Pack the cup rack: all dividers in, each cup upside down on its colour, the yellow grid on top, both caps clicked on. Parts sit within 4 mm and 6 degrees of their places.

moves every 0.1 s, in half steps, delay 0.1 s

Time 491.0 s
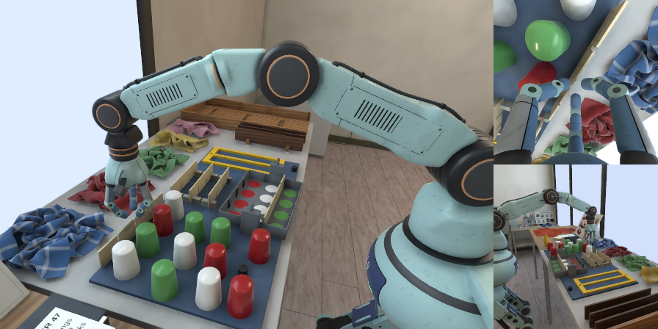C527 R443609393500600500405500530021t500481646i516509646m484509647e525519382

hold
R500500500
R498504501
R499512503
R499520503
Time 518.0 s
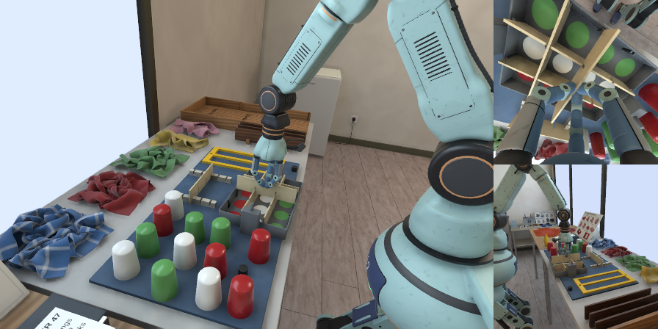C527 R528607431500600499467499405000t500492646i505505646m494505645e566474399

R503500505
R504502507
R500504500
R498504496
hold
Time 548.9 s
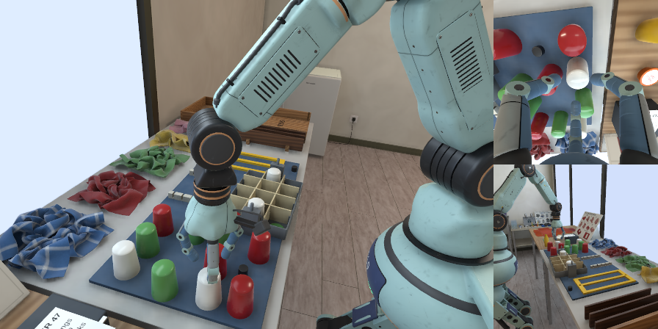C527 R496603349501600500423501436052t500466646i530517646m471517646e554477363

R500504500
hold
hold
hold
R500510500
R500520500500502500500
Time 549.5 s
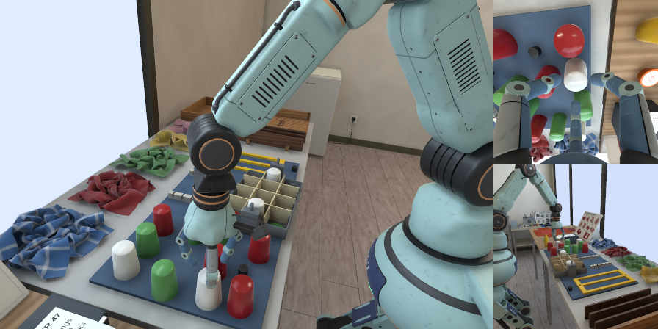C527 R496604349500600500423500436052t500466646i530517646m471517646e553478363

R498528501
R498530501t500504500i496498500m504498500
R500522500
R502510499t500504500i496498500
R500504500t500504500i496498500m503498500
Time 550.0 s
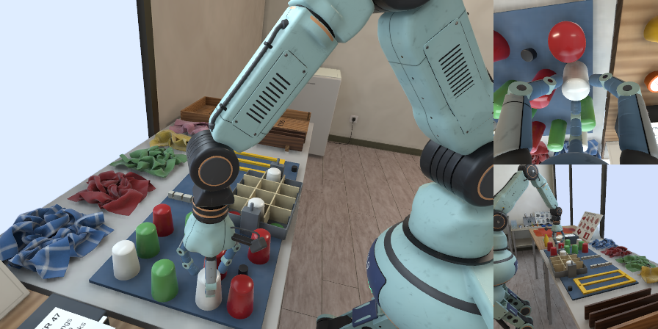C527 R496610349500600500422500437044t500470646i526515646m474515646e550481363

Rt500504500i496498500m503498500
R500500500t500501500i498499500m501499500
Rt500503499i494497498m505497498
R500494500t500507498i490494496m510494496
R500486500t500508497i489493495m511494496
R500470500i490494496
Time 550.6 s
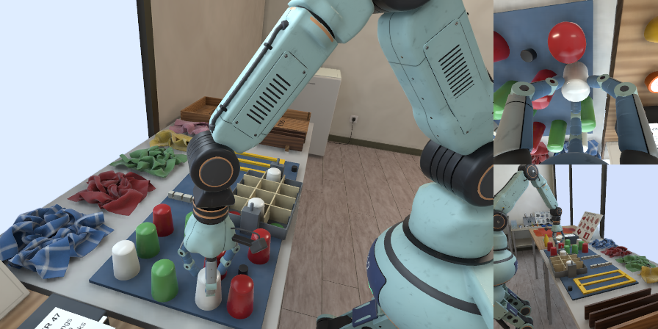C527 R496609349500600500422500437039t500473646i524513646m476514646e551480363

R501450502
R503424505
R505406511
R508406521
R512422534
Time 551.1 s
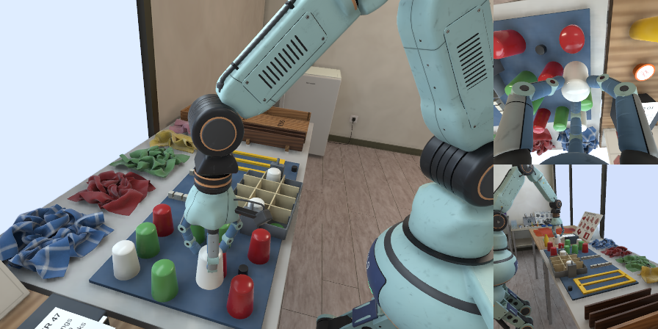C527 R497591351500600500422500437038t500473646i524513646m476514646e563471366

R519452553
R527482572
R533498589
R538500599
R540500603
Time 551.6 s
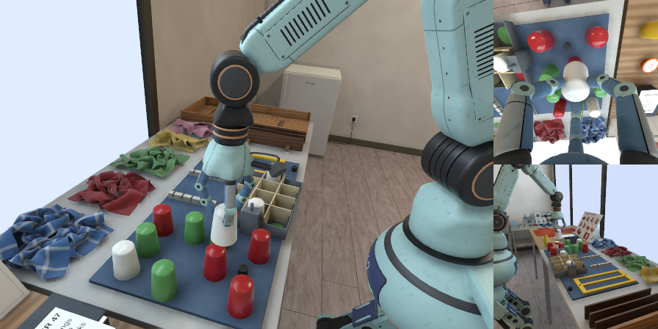C527 R504582369500600499422500437038t500473646i524513646m476514646e573466373

R540500603
R540500603
R539500601
R539500601
R538500604i490495496m509493496
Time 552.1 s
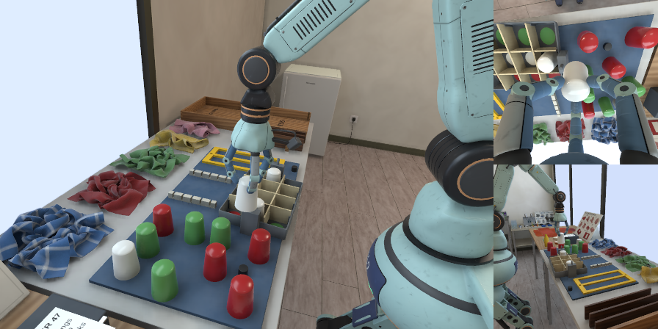C527 R515582397500600499422499437038t500473646i524513646m476514646e579464380

R539500606
R538502604
R537510602
R537520602
R535534592
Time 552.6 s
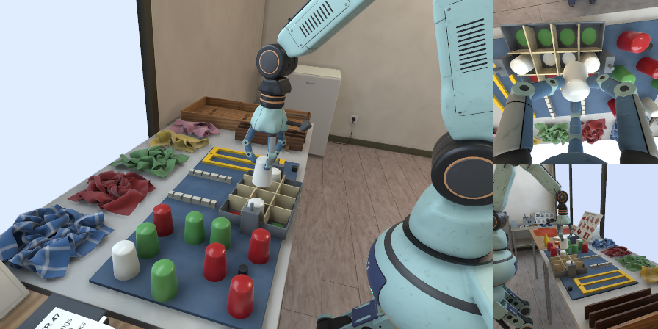C527 R526584426500600499422499437038t500473646i523513646m476513646e578465389

R528546575
R516548546
R505538520
R503522505
hold
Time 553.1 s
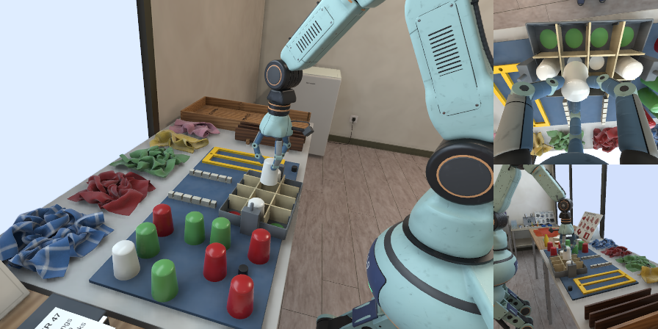C527 R531594440500600499422500437038t500473646i523513646m476513646e573470397

hold
hold
R497508499i491494496m510495496
R500520500
R500538500
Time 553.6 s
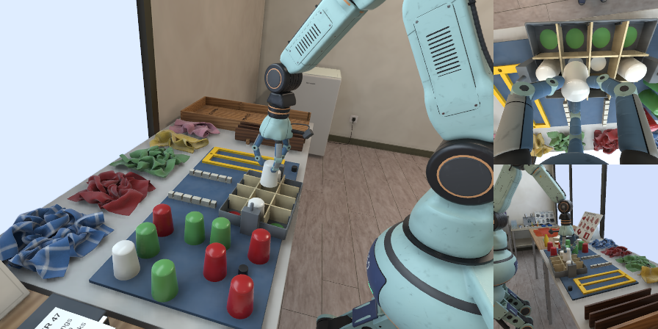C527 R531596439500600500422500437038t500473646i523513646m476513646e572471398

R500548500
R500548500
R500542500
R500530500
R500518500t500506498i493496497m507496497
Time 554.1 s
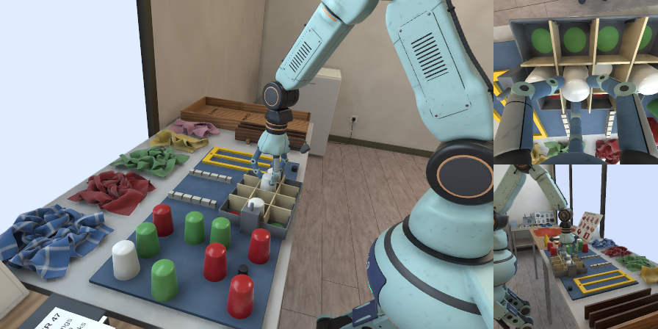C527 R531608439500600499422500437038t500473646i524513646m477514646e566476403

Rt500502499i497499499m502498499
Rt500499500i501500500m499500500
R500498500t500497500i503501500m497501500
Rt500495500i504502500m496502500
Rm497502500
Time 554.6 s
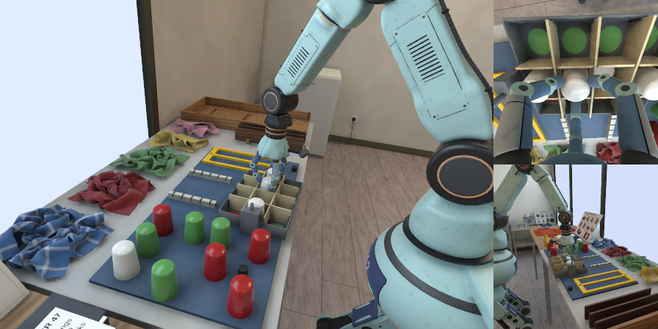C527 R531609439500600500422500437043t500470646i526514646m474515646e566476403

Ri503502500
R500498500m498501500
R500488500t500499500
R499478498m499501501
R494468492
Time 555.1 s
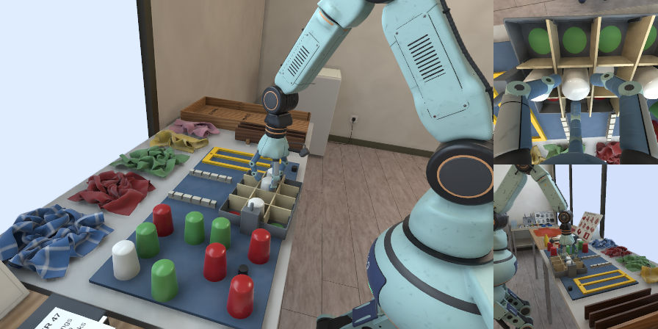C527 R531607439500600500422500437051t500466646i529516646m471517646e567475402

R480462483i500501500
R458472460t500500501
R438488442
R426496432
R422500429
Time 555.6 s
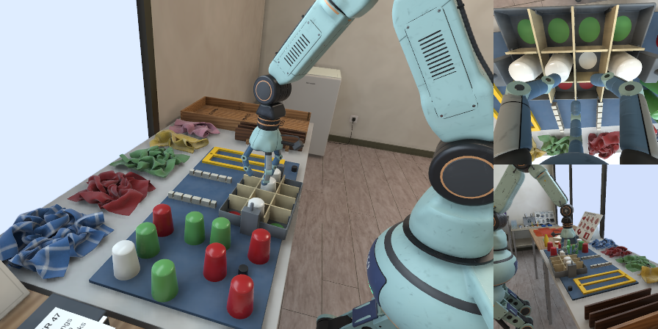C527 R520601429500600500422500437052t500466647i529517646m471517647e565473395

R423500426
R421500425
R421500425
R421500425
R422500427
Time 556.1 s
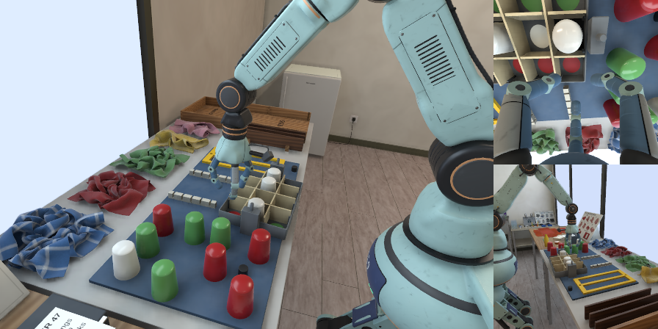C527 R499601409501600500422501437052t500466647i529517646m471517647e555478387

R422500427
R423500426
R423500426
R422500427
R422502427
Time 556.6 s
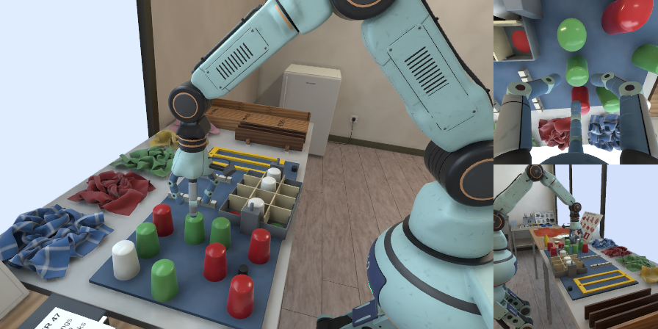C527 R477601389501600500422501437052t500466647i529517646m471517647e544487379

R421502425
R422502427
R425504430
R430508436
R450510453
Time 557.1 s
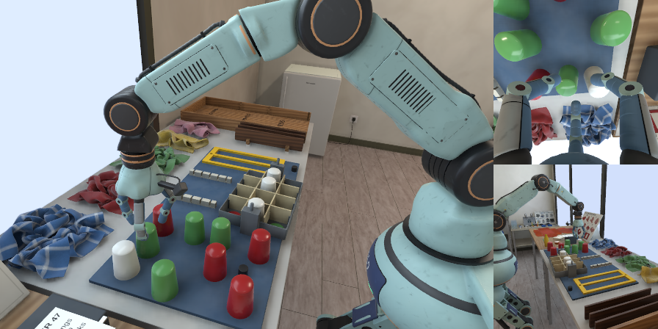C527 R456601369501600500422501437052t500466647i529517646m471517647e532503370

R471512472
R485508487
hold
R500498500
hold
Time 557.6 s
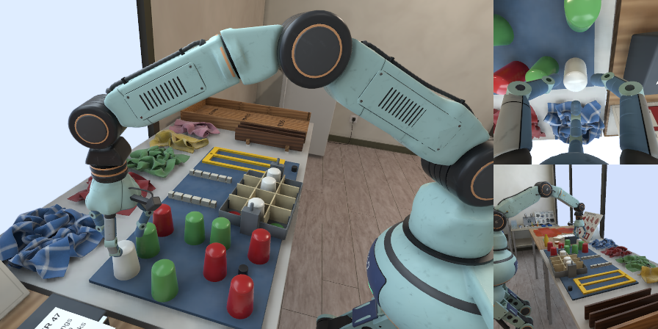C527 R449603363501600500422500437052t500466647i529517646m471517647e529507368

R500500500500502500500
R500500500
R500506500
R500516500
R498524501
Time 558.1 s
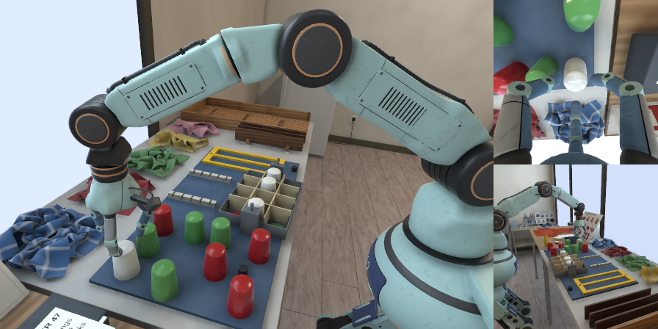C527 R449604363500600500422500438052t500466647i529517646m471517647e529508368

R498528501
R500526500t500506500i496498501m505497500
R501516502
R501508502t500506500i496498500m505497500
Rt500501500m501499500
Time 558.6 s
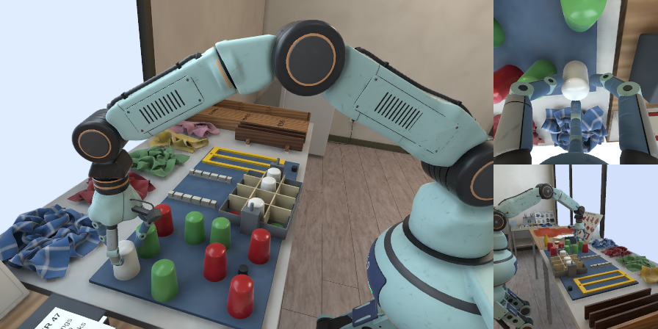C527 R449610363501600500422500438043t500471647i526515647m475515647e527511368

Rt500505498i495497498m505497498
Rt500508497i491494496m509494496
R500496500i491495497
R500490500i491494497m509494497
R500480500t500508497i490494496m510494496
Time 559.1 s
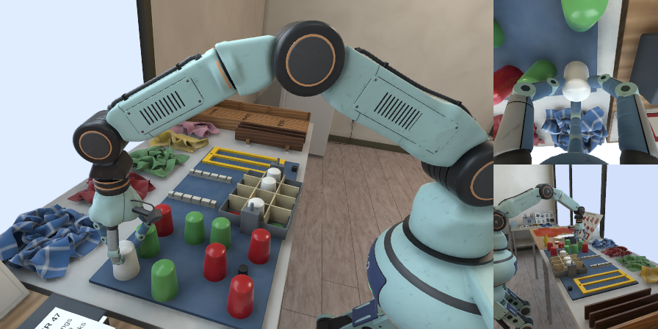C527 R449610363501600500422500438039t500474646i524514646m476514646e528510368

R500466500t500509497i489493496m512494496
R503442501
R505418502
R511410508
R520414517
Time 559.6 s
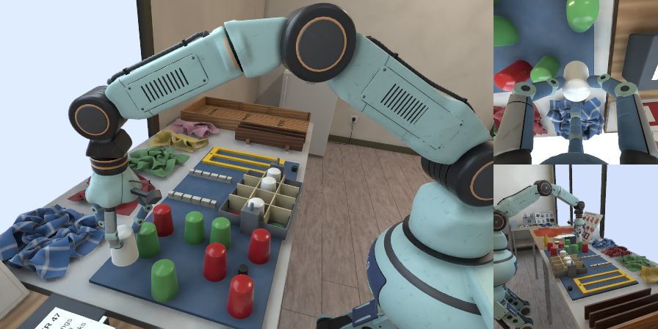C527 R450595364500600500422500438038t500474646i524514646m477514646e532501369

R533436526
R545466536500498500500
R557488548
R570498557
R578500562501498497500
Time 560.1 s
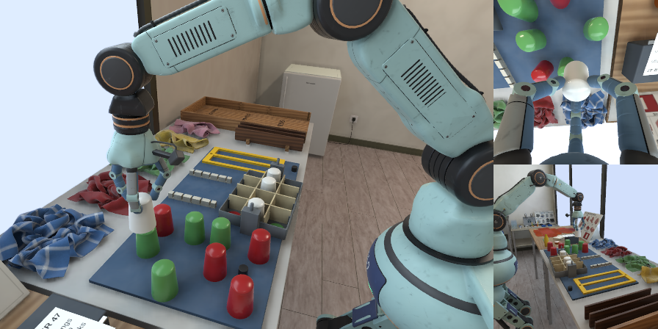C527 R462583374500600500422500437038t500474646i524514646m477514646e544486374

R581498565501496497500
R581498565500496500500
R581500565
R581500565501498497500
R578498564501498497500
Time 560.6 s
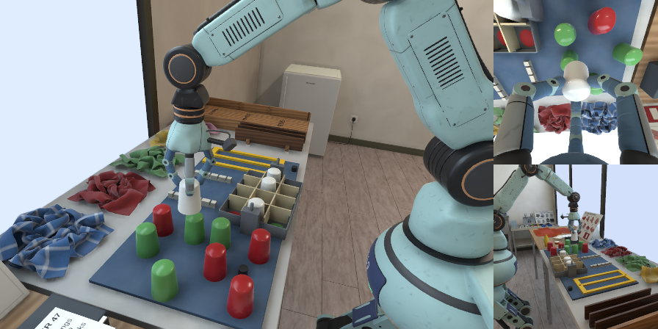C527 R485584391500600500424499435038t500474646i524514646m477514646e559474380

R578500564502498499500
R580500563500496500500
R578498564
R579498566501498497500
R580502563501498497500
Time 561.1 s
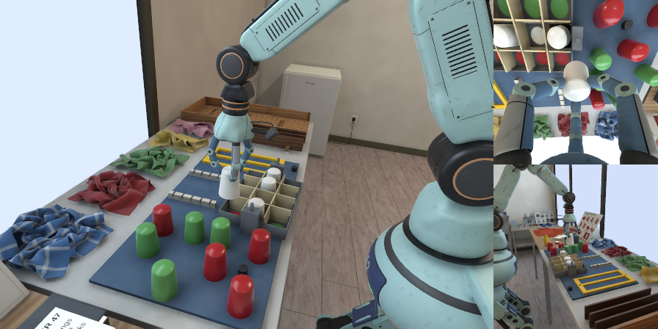C527 R507583409499600499426499433038t500474646i524514646m477514646e572467385

R578508564502498499500
R568522556502498499500
R553540543
R534548528501498497500
R515540513
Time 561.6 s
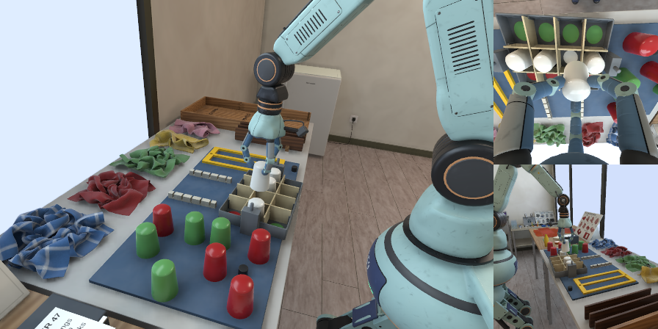C527 R525590423500600499427499432038t500474646i524514646m477514646e575467389

R504526504i489494496m511493495
hold
hold
hold
R500508500
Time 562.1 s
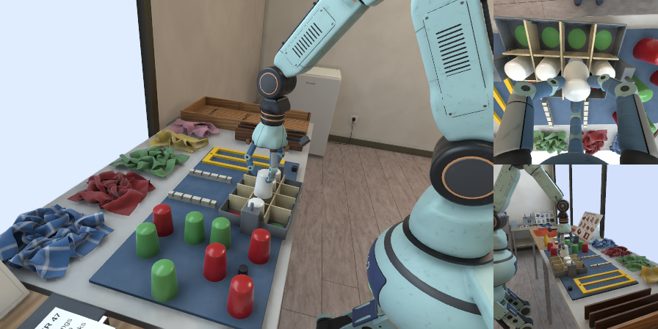C527 R526595425501600500427500431038t500474646i524514646m477513646e573468391

R501520502
R501536502
R500548500
R498550501
R500542500
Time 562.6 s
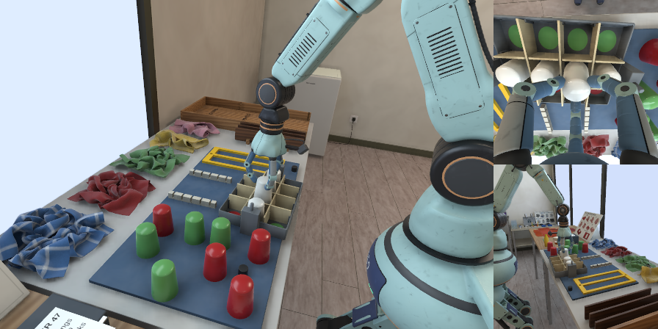C527 R526604425501600500427500431038t500474646i524514646m477513646e567473395

R500528500
R500518500t500507498i492495497m508495497
Rt500502499i497498499m503498499
Rt500499500i501501500m499501500
R500498500t500497500i503502500m497502500
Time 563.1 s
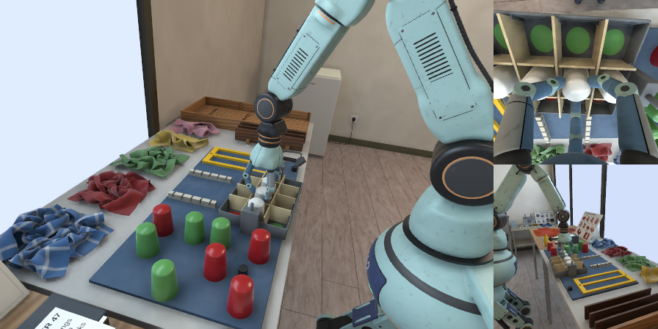C527 R526609425501600500427500431040t500473646i525514646m476514646e564475396

Rt500495500i504503500m496502500
Rt500494500i505503500m495503500
Ri503501500
R500498500m498501500
R500488500
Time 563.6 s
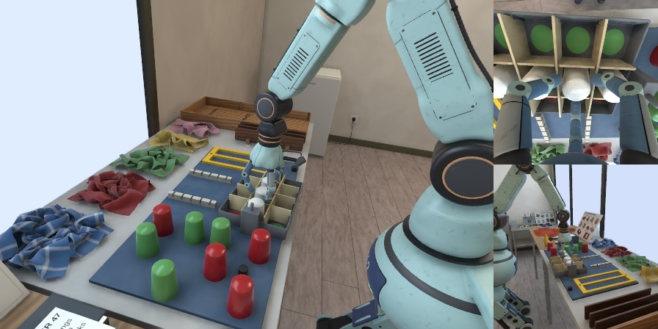C527 R526609425501600500427500431052t500466647i530517646m470517646e564475396

R501476497
R500464491
R498456479
R497456454
R496464428
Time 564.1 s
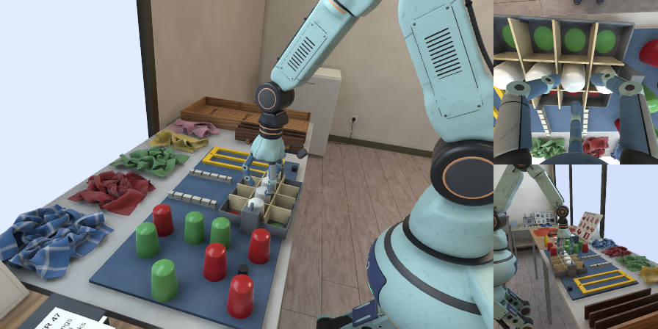C527 R526600421500600500427500431053t500466647i530517646m470517646e571469390

R493476410
R492488399
R492498394498502501500
R492506394
R493516401
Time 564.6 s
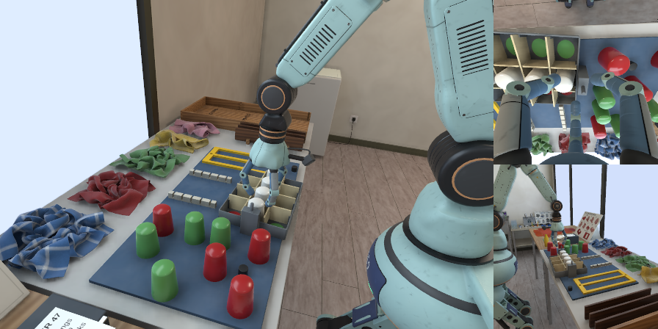C527 R524596395500600501427501432053t500466647i530517646m470517646e575465379

R494526416
R495532445
R497530475
R500518491
hold
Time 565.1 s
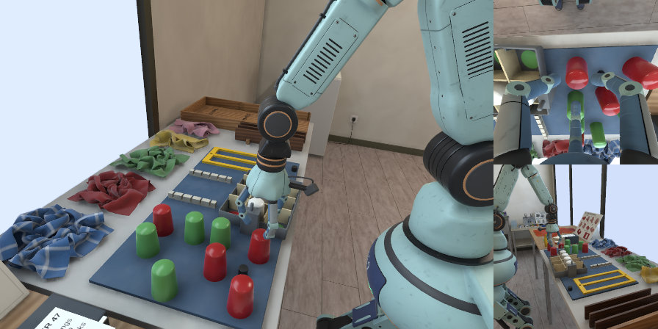C527 R523603380500600500427501432053t500466647i530517646m470517646e569468376

hold
hold
R500510500
R500522500
R498528501
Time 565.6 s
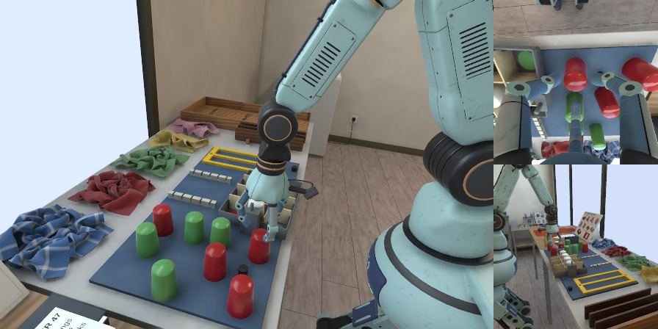C527 R523605379500600500427500432053t500466647i530517646m470517646e567469376

R498528501t500505500i496498500m504498500
R500520500
R500512500t500505500i496498500m504498500
Rt500505500i496498500m504498500
Ri496498500m504498500
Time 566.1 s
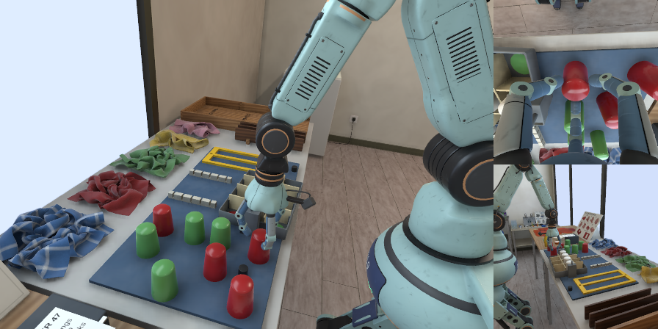C527 R523610380501600500427500432043t500471647i526515646m474515646e563471377

R500500500t500502499i498499499m502498499
Rt500504498i493496497m507495497
R500494500t500508496i489494495m511493495
R500486500i489494496
R500472500t500508497
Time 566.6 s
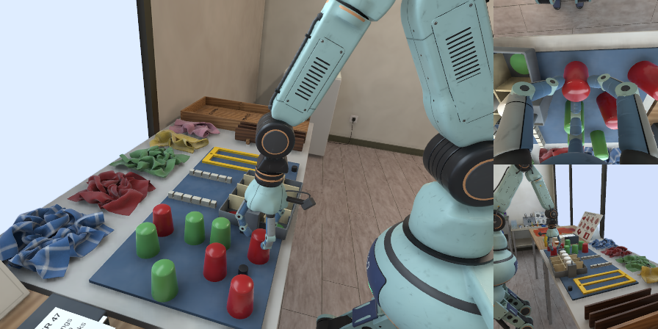C527 R523609380500600500427500432039t500473646i524514646m476514646e564470377

R502458504
R501434511
R499416521
R499412538500496500500
R498418555500494500500
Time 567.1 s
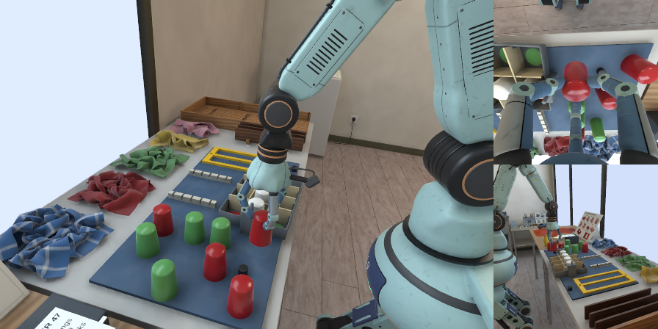C527 R523593383500600500427500432039t500473646i524514646m476514646e580463376

R498434572500494500500
R498452586502492499500
R498470595502492499500
R498484599502492499500
R498494604502490499500
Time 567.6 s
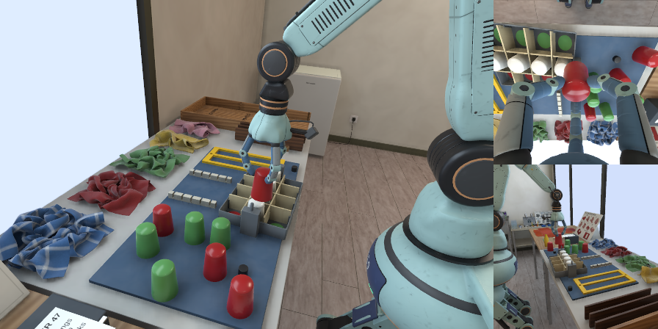C527 R522579405500600499432499427039t500473646i524514646m476514646e584462380

R499500601502490499500
R498502604502490499500
R497502602502490499500
R499506601500492500500
R500510598500492500500
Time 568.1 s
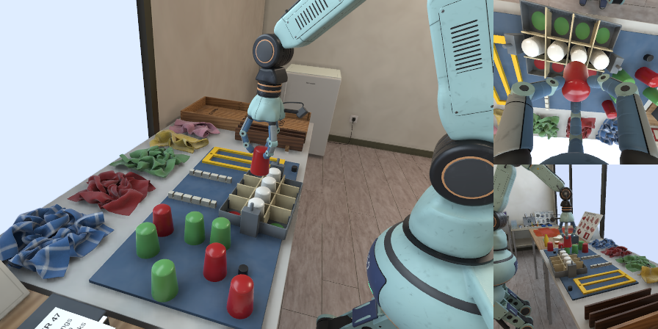C527 R522578433500600499439499420039t500473646i524514646m476514646e576467391

R497520597503490501500
R497534593503490501500
R498552577503494501500
R500562554502496499500
R499552530
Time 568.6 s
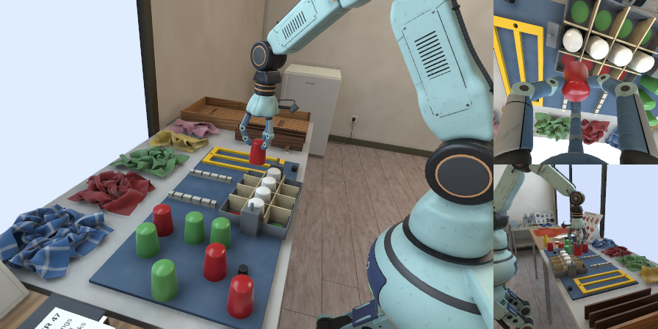C527 R521588457500600499446499416039t500473646i524514646m476514646e568477407

R498536510
R500520500
hold
hold
hold
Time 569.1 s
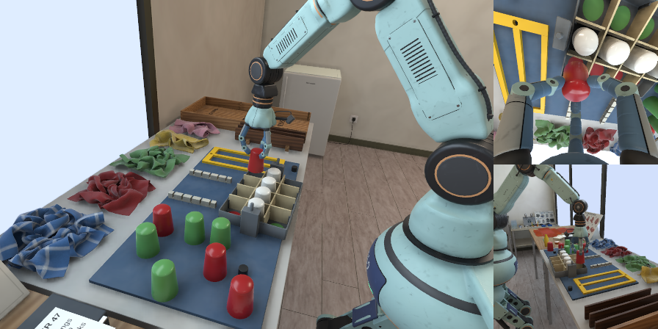C527 R521595460501600499446500416039t500473646i524514646m476514646e566479409

R500508500
R500520500
R500536500
R500548500
R500548500
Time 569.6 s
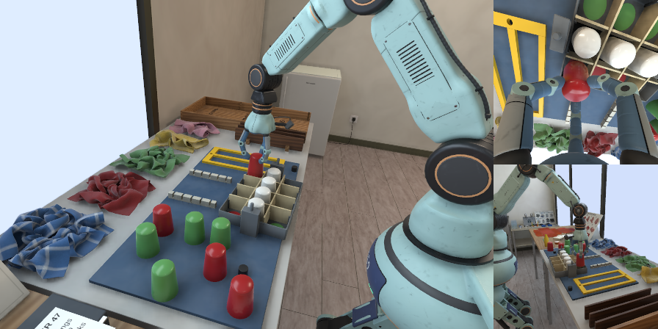C527 R521602460501600499446500416039t500473646i524514646m476514646e564482411

R500542500
R500530500501500502500
R502520499t500505498i492495497m508495497
Rt500502499i497498499m503498499
R500500500t500499500i501501500m499501500
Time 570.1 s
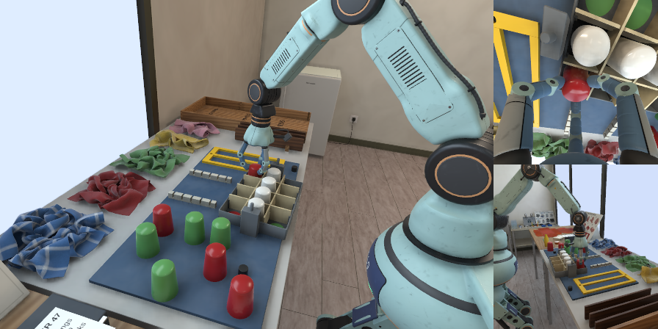C527 R521609460500600500446500416040t500472646i524514646m476514646e561485414

Rt500497500i503502500m497502500
R500498500t500496500i503502500m497502500
hold
Rt500498500i502501500m498501500
R500498500t500498500i502501500m498501500
R500488500t500498501
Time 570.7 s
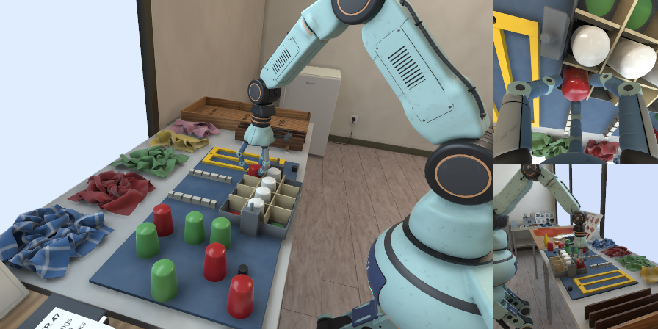C527 R521609460500600500446500416049t500468646i528516646m472516646e561485414

R499478498
R497468490500498500500i501501501
R492464475500496500500
R482472446500492500500
R475486419500488500500
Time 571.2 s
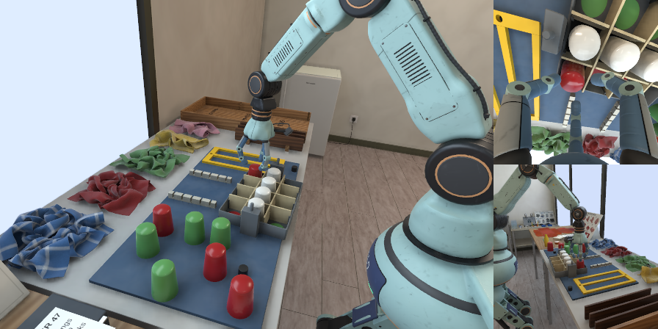C527 R520602456500600500448500415053t500466647i530517647m471517646e564480408

R470496403499488498500
R467498398499486498500
R467500398500486500500
R469500397498486501500
R467500398498486501500
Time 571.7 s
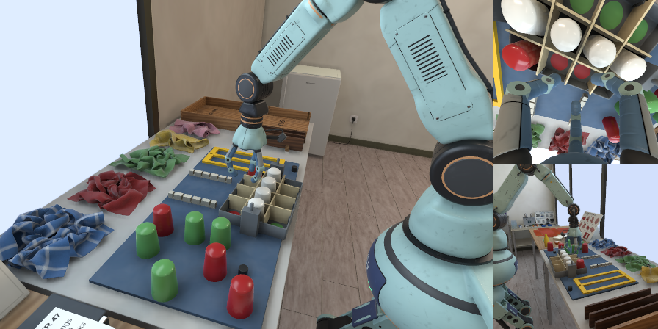C527 R512601429500600501459501409053t500466647i530517647m471517646e562476395

R466500396498486501500
R469502397498486501500
R468502400498486501500
R468504404498486501500
R471506410498488501500
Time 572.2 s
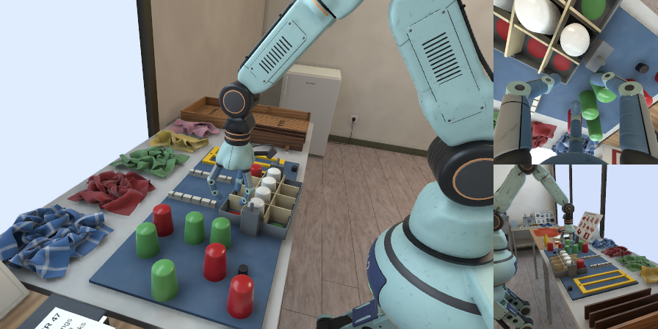C527 R503601400500600500472500404053t500466647i530517647m471517646e559475383

R480510432500492500500
R487512460499494498500
R494508483
R498502496498500501500
hold
